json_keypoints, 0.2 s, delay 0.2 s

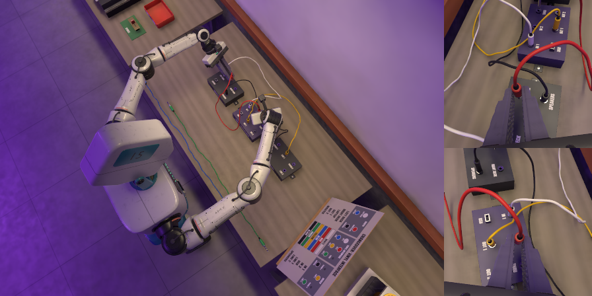R 635 81 150, 16 49 -86, 95 -32 -1, 12. L 627 329 146, 20 -55 -81, -93 -36 1, 12. Base. Camera 237 -371 1459, 11 29 -95, 84 -53 -6
{"right": {"points": [615.9, 22.7, 253.5, 619.5, 86.4, 150.6, 649.6, 76.2, 150.3]}, "left": {"points": [602.7, 395.0, 243.7, 612.0, 323.4, 146.5, 642.2, 335.2, 146.1]}, "base": [0.0, 0.0, 0.000]}

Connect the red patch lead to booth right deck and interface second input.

{"right": {"points": [620.9, 36.4, 214.8, 631.8, 99.8, 113.0, 650.8, 93.4, 113.0]}, "left": {"points": [608.9, 380.6, 206.0, 625.4, 309.8, 110.0, 644.0, 317.1, 109.9]}, "base": [0.1, 0.0, 0.000]}
